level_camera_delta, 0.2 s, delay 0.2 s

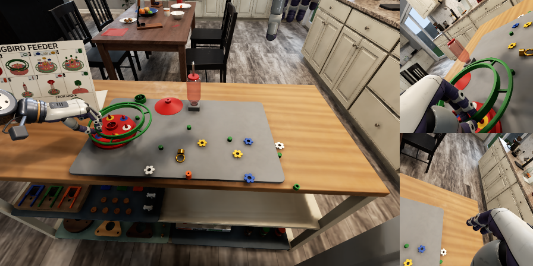R 139 100 364, 0 100 0, 46 0 89, 96, tips 15 -12 123, 21 106 124, 4 106 125, -13 107 122, -28 104 102. L -334 420 422, 24 95 18, -75 30 -59, 1, tips 16 -38 124, 24 -54 126, 7 -54 125, -10 -43 56, -22 -41 51. Base. Head 2 46. Camera 543, 0 72 69, 100 0 0

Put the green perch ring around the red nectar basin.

R500500500 L476528490501502499499t503482493i497510496m499509495r500500500l500500500 B500500500
